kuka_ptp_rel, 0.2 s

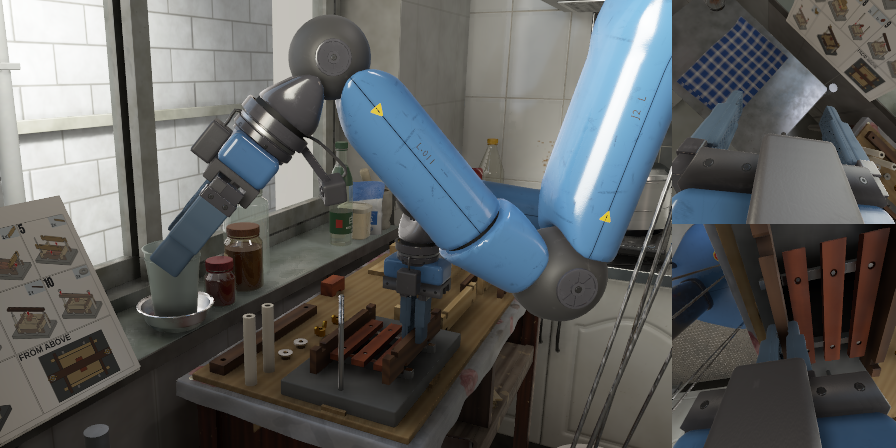R joints -40 5 96 0 -101 -46, 372 39 90, 1 -1 -100, 100 -5 1, 11. L joints 31 8 131 -1 -99 0, 475 465 335, 55 34 -76, 53 -85 0, 94. Torso joints 800. Base. Camera 97 915 496, 42 -88 -24, -90 -43 1

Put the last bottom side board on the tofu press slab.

R: PTP_REL {A1 -0.01, A2 0.04, A3 -0.80, A4 0.00, A5 0.74, A6 0.01}
R: GRIP(0.3)
L: PTP_REL {A1 0.03, A2 0.04, A3 -0.11, A4 0.02, A5 0.05, A6 -0.01}
